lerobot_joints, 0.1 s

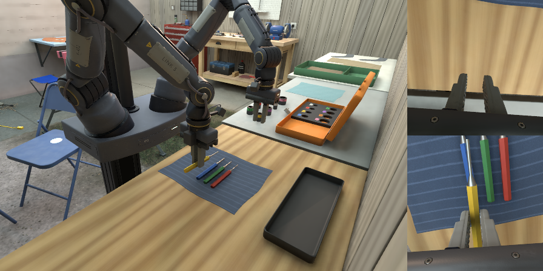R joints -9 43 16 110 -44 45 -27, 408 -66 872, 0 0 -100, 100 -8 0, 14. L joints 16 29 18 106 -37 53 -66, 447 244 922, 0 0 -100, -100 0 0, 22. Torso joints 520. Base. Camera 801 -538 1293, -55 69 -47, 78 63 2
{"right_j1.pos": -8.8, "right_j2.pos": 42.9, "right_j3.pos": 16.1, "right_j4.pos": 110.3, "right_j5.pos": -44.3, "right_j6.pos": 45.2, "right_j7.pos": -27.5, "right_grip.pos": 12, "left_j1.pos": 15.8, "left_j2.pos": 28.8, "left_j3.pos": 17.7, "left_j4.pos": 105.6, "left_j5.pos": -36.8, "left_j6.pos": 52.7, "left_j7.pos": -65.8, "left_grip.pos": 20, "t1.pos": 520.0, "forward.pos": 0.0, "left.pos": 0.0, "turn_left.pos": 0.0}

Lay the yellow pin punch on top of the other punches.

{"right_j1.pos": -12.1, "right_j2.pos": 48.7, "right_j3.pos": 17.2, "right_j4.pos": 102.7, "right_j5.pos": -43.8, "right_j6.pos": 48.2, "right_j7.pos": -28.9, "right_grip.pos": 8, "left_j1.pos": 15.8, "left_j2.pos": 28.8, "left_j3.pos": 17.7, "left_j4.pos": 105.6, "left_j5.pos": -36.8, "left_j6.pos": 52.7, "left_j7.pos": -65.8, "left_grip.pos": 20, "t1.pos": 520.0, "forward.pos": -0.1, "left.pos": 0.0, "turn_left.pos": 0.0}
